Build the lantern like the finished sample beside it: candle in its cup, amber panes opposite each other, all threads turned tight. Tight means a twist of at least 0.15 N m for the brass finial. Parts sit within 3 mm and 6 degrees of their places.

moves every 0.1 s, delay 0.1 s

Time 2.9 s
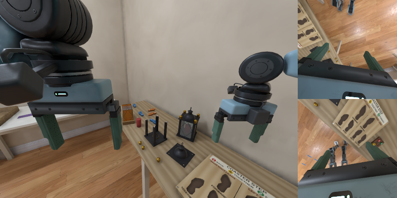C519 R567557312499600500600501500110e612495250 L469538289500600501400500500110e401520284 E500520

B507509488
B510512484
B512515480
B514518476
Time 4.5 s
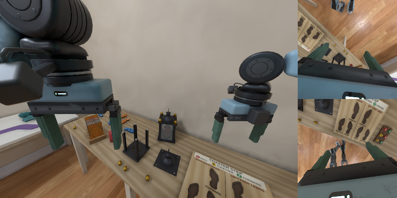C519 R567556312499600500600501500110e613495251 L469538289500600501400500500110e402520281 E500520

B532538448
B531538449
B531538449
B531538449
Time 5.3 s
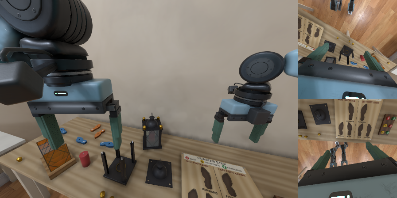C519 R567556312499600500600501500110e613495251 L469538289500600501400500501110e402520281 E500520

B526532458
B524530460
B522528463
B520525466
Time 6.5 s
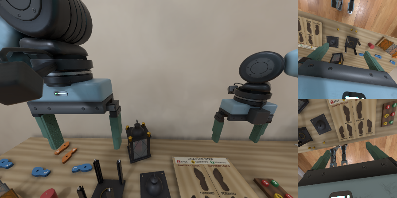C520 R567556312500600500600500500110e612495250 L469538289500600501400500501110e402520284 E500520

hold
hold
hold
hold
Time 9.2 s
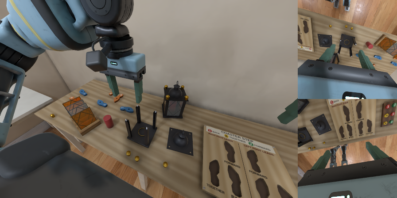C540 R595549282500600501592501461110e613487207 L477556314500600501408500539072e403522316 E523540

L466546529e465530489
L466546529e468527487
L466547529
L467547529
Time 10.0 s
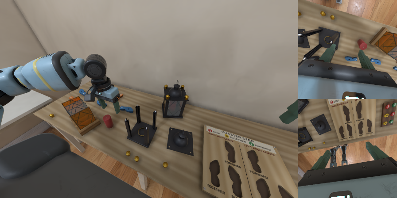C540 R595548282500600501592501461110e612487207 L450593338500600500408500539072e380542304 E523540

L466546529
L467545528
L473537524
L480528518
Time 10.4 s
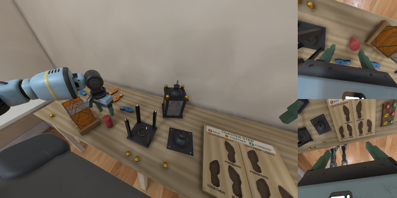C540 R595548282500600501592501461110e612487207 L435614351500600500408500539072e377548301 E523540

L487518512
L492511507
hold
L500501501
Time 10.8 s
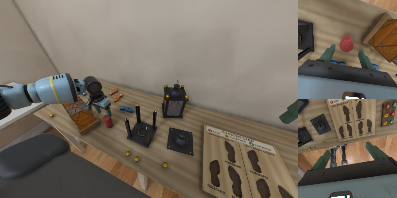C540 R595548282500600501592501461110e612487207 L431620355500600500408500539072e377549301 E523540

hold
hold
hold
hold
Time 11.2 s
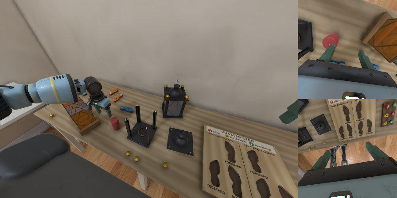C540 R595548282500600501592501461110e612487207 L431620355500600500408500539072e377549301 E523540

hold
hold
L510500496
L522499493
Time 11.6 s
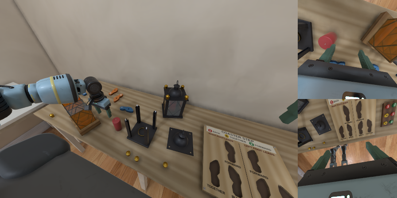C540 R595548282500600501592501461110e612487207 L432620354500600500408500539072e378549302 E523540

L533498490e514498513
L536498489e517497515
L532499490
L521501492499500500500
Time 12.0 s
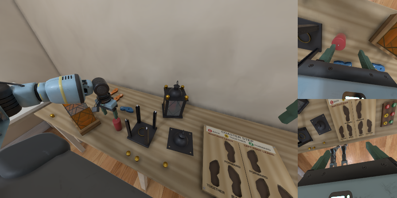C540 R595548282500600501592501461110e612487208 L445620351500600501408500539072e384550308 E523540

L511500496
hold
hold
hold
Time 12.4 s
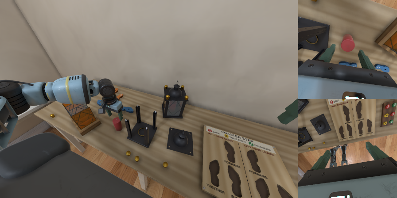C540 R595548282500600501592501461110e612487207 L449620349500600500408500539072e386550309 E523540

L499513500
L499525500
L499529500
L499525500
L499515500
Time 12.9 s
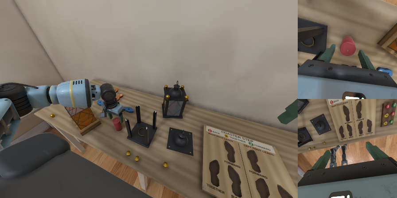C540 R595548282500600501592501461110e613487207 L449630349500600499408500539072e387554309 E523540

L500505500
hold
hold
L500500500500500500471
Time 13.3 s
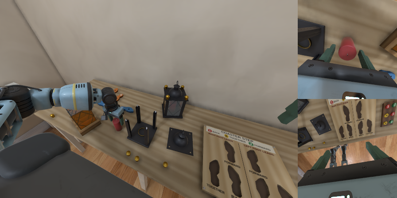C540 R595548282500600501592501461110e612487207 L449632349500600500408500539072e387554310 E523540

hold
hold
hold
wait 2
L501491500500500500490
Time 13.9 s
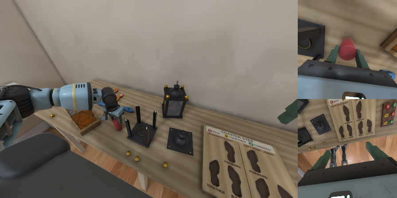C540 R595548282500600501592501461110e612487207 L449632349500600500408500539049e387554310 E523540

L502477500
L508461499
L515449497e503482504
L522443496e508480507
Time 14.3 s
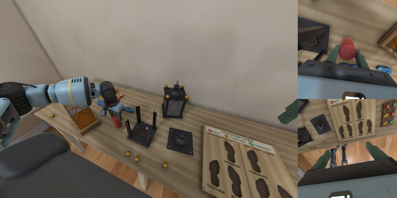C540 R595548282500600500592500461110e613487207 L453614348500600500408500539048e387549310 E523540

L525442495e512481509
L525442495500501500500e515480510
L524444494e518479511
L530448494
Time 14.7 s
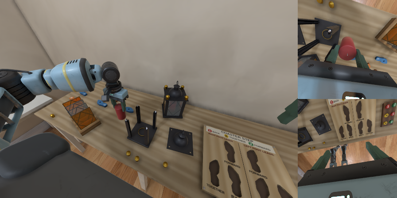C540 R595549282500600500592500461110e613487208 L464590346500600500408500540048e393541314 E523540

L538458492
L546479490
L550507488500501500500
L543529490e533506514
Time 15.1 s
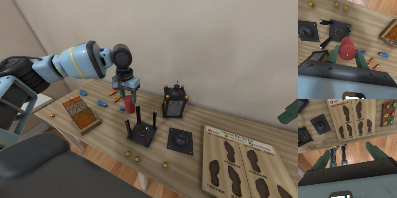C540 R595549282500600501592500461110e612487208 L481584342500600500409500541048e407537321 E523540

L530539493
L516541496
L506544498
L501541499
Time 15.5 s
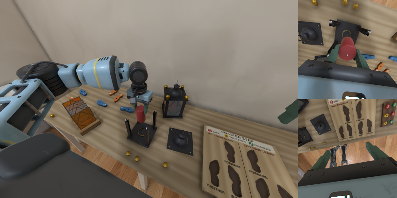C540 R595548282500600501592501461110e612487207 L490601340500600500409500541048e414543324 E523540

L500534499
L500522500
hold
L500501500
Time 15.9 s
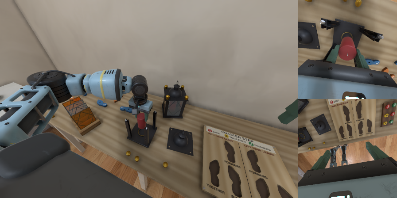C540 R595548282500600501592501461110e612487207 L490611340500600500409500541048e415548324 E523540

hold
hold
L500512498501500500500
L500524496502500500500e501508500
L500529496e502510500
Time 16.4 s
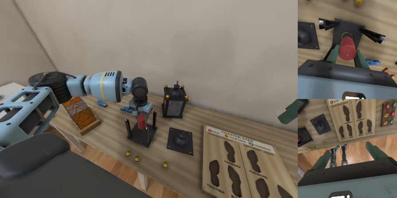C540 R595548282500600500592501461110e612487207 L490617339500600501409500541048e415550324 E523540

L501524499e502509500
L501519500
L500514500
L500511500
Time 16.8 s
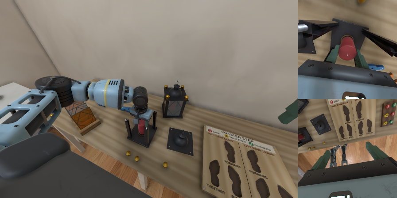C540 R595548282500600501592501461110e612487207 L490625339500600501409500541048e416554324 E523540

L500510499
L500506500
hold
hold
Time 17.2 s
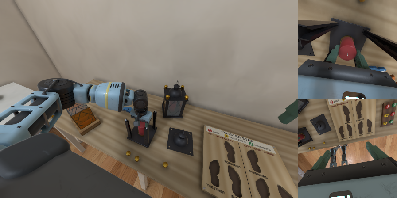C540 R595548282500600501592501461110e612487207 L490628339500600501409500541048e416555324 E523540

hold
L500500500500500500516
hold
hold
hold
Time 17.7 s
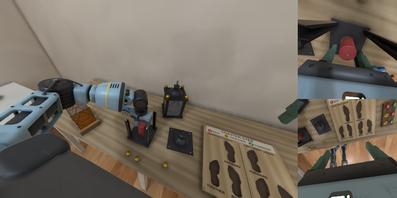C540 R595548282500600501592501461110e612487207 L490628339500600501409500541064e416556324 E523540

L500492500
L500478499
L500462499
L500448500e495475500
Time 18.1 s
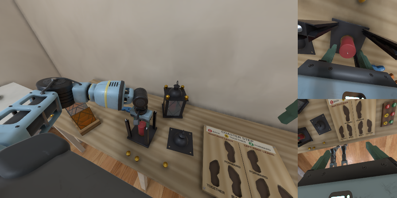C540 R595548282500600501592501461110e612487207 L490620338500600502409500541064e415552324 E523540

L491447502500500500477e487473497
L475457506500501500500e475479492
L459474509499503500500e465489487
L447488513499504500500e457496481
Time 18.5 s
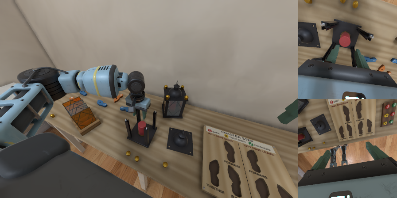C540 R595548282500600500592501461110e612487207 L480601341501600502409500542041e405543321 E523540

L440498515499504500500e453501476
L439500515499504500500e457502474
L439501514500505501500e461502473
L439499515500505501500
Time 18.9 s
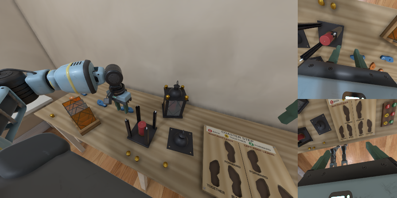C540 R595548282500600501592501461110e613487207 L455601347501600501413500549041e386544310 E523540

L439501515499505501500
L440500515500505500500
L439500515500505500500
L439500515500504501500
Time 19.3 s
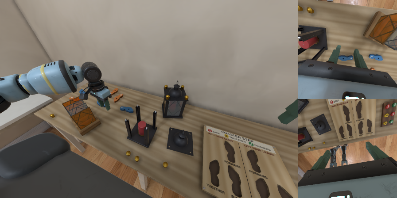C540 R595548282500600501592501461110e613487207 L428601354501600500416500555041e374545298 E523540

L439500515500504501500
L440500515500505501500
L440500515500505500500
L440500515500505500500
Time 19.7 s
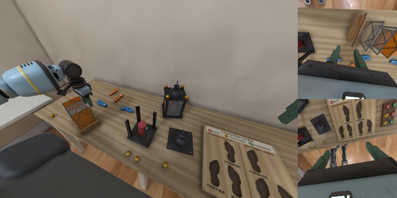C540 R595548282500600501592501461110e613487207 L405601359500600500420500560041e369546291 E523540

L444499514500505501500
L454500511500504501500
L467500508
L480500505500502501500
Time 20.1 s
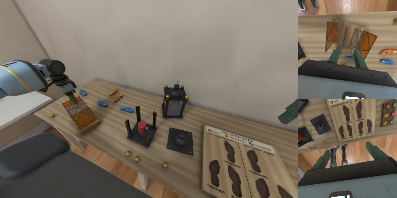C540 R595548282500600501592501461110e613487207 L382601365500600500423501564041e368546289 E523540

L490499503
hold
hold
hold
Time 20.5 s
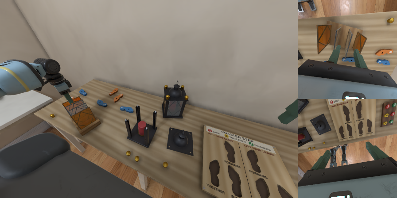C540 R595548282500600501592501461110e612487207 L379600366500600500424500565041e368546290 E523540

L501508504501500500486
L501516508500501500500
L500521507
L500521504500501500500
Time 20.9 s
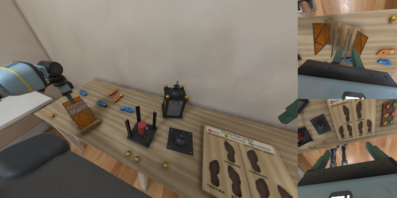C540 R595548282500600501592501461110e612487207 L379607368500600499425500566027e370547292 E523540

L500520501
L500517500
L500511500
hold
